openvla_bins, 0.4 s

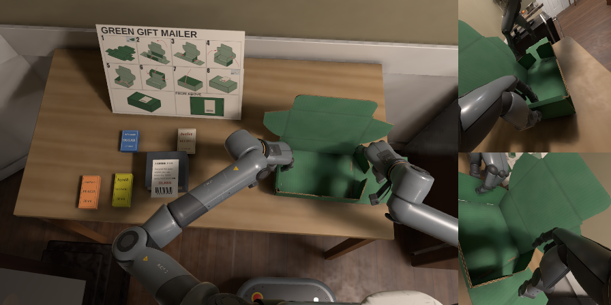R 399 33 1152, 17 24 95, -38 -88 29, 56, tips 16 -3 123, 28 95 125, 6 44 75, -13 40 67. L 143 44 1208, 3 35 94, -97 24 -6, 0, tips 17 -36 122, 25 -60 124, 6 -45 63, -14 -43 56. Base. Camera 1213, -2 -35 -94

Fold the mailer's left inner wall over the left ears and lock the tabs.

130 133 124 126 132 186 149 128 128 128 128 128 128 128 128 128 128 128 128 128 128 128 128 128 128 0 128 128 128 128 128 128 128 128 128 128 128 128 128 128 128
